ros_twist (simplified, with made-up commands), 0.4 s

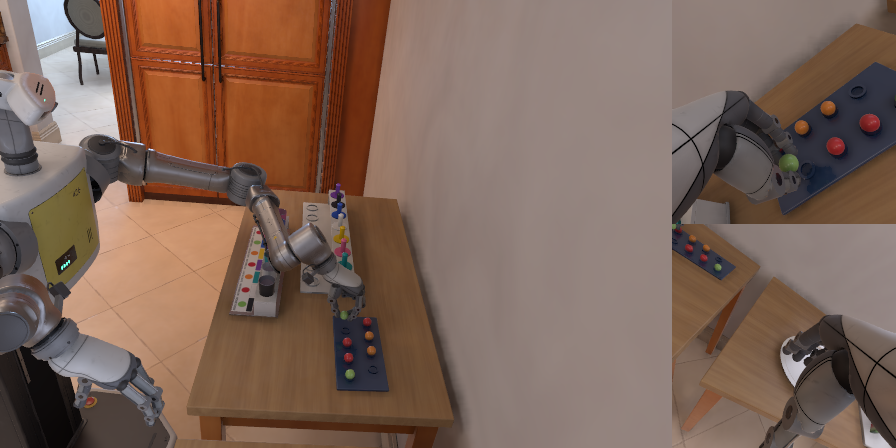R 407 -389 225, 0 0 -100, 100 0 0, 104, tips 9 -10 133, 25 112 135, 7 113 135, -11 113 131. L 774 63 66, 0 0 -100, -100 -7 0, 14, tips 16 -34 134, 26 -66 136, 7 -64 135, -11 -44 67. Base. Camera 728 -885 908, 0 86 -52, 99 6 10

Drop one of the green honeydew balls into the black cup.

right_twist: {linear: {x: 0.000, y: 0.000, z: 0.000}, angular: {x: 0.00, y: 0.00, z: 0.00}}
right_gripper: {position: 0.104}
right_thumb: {thumb_x: 0.000, thumb_y: 0.000, thumb_z: 0.000}
right_index: {index_x: 0.000, index_y: 0.000, index_z: 0.000}
right_middle: {middle_x: 0.000, middle_y: 0.000, middle_z: 0.000}
right_ring: {ring_x: 0.000, ring_y: 0.000, ring_z: 0.000}
left_twist: {linear: {x: -0.195, y: 0.055, z: 0.094}, angular: {x: 0.00, y: 0.00, z: 0.00}}
left_gripper: {position: 0.000}
left_thumb: {thumb_x: 0.000, thumb_y: -0.003, thumb_z: -0.002}
left_index: {index_x: -0.001, index_y: 0.004, index_z: -0.002}
left_middle: {middle_x: 0.000, middle_y: 0.000, middle_z: 0.000}
left_ring: {ring_x: 0.000, ring_y: -0.003, ring_z: -0.010}
cmd_vel: {linear: {x: 0.000, y: 0.000}, angular: {z: 0.000}}
